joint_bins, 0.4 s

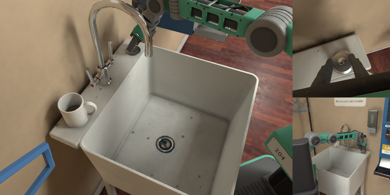R joints 66 53 34 18 -11 47 -6, 418 -681 343, 30 -36 -88, -77 -64 0, 44. Torso joints 530. Camera 636 95 990, -21 -59 -78, -94 35 -1

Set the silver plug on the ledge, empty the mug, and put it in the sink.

125 28 200 184 136 99 124 147 128
